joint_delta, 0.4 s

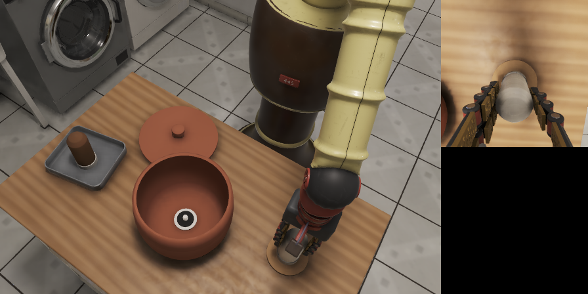R joints -15 43 23 79 0 36 -160, 656 172 87, -1 0 -100, 8 100 0, 48. Torso joints 355. Camera 989 115 864, -52 -21 -83, -42 91 4

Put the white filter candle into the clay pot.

R501499500501499499500491
